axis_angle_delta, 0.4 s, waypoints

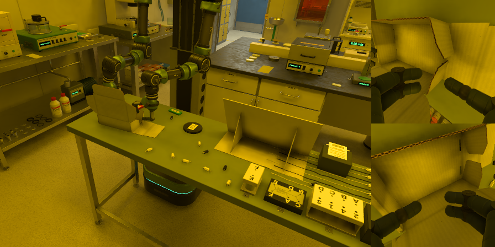R 507 -118 944, 18 40 -90, 1 91 41, 32, tips 0 -25 130, 12 24 130, -12 24 131. L 490 40 930, 13 -56 -82, -7 82 -57, 31, tips 0 25 129, 12 -23 130, -12 -24 131. Base. Camera 1391 813 1608, -75 -41 -52, -50 87 4

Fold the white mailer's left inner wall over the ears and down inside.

right position: -0.3 2.7 -6.0; rotation: 0.26 0.76 -0.59 11.8; gripper: 3.3; thumb: 0.0 0.0 0.0; index: 0.0 0.1 0.0; middle: 0.0 0.1 0.0
left position: -2.6 9.0 -3.8; rotation: 0.72 0.68 0.16 5.2; gripper: 3.3; thumb: 0.0 0.1 0.0; index: 0.0 0.1 0.0; middle: 0.0 0.0 0.0
base: 0.0 0.0 -0.1
